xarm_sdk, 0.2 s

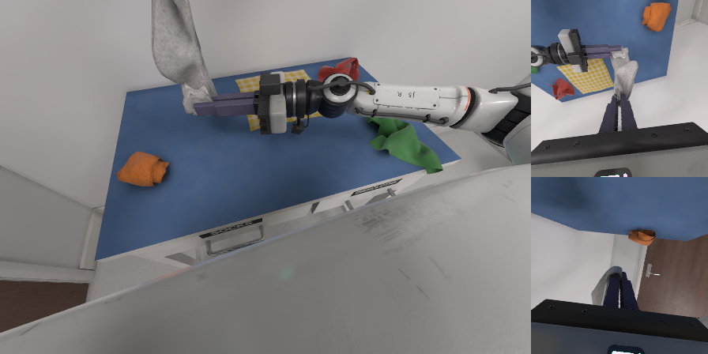R 472 -2 903, 34 93 -10, -94 34 -1, 4. L 482 -17 1107, 56 -12 -82, 21 98 0, 7. Base. Head -19 58. Camera 135 -22 1138, 50 -17 -85, -32 -95 0
right.set_servo_cartesian([472.1, -2.3, 903.5, -176.3, 84.1, -106.4])
right.set_gripper_position(28)
left.set_servo_cartesian([481.8, -17.5, 1107.2, 179.8, 35.0, 167.9])
left.set_gripper_position(48)
base.move(0.0, 0.0, 0.0)
head.move(-18.7, 58.1)

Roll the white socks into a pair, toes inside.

right.set_servo_cartesian([471.9, -2.4, 903.5, -207.4, 83.2, -138.3])
left.set_servo_cartesian([481.2, -19.3, 1106.2, 179.8, 35.0, 167.4])
left.set_gripper_position(37)
base.move(-0.1, 0.0, 0.0)
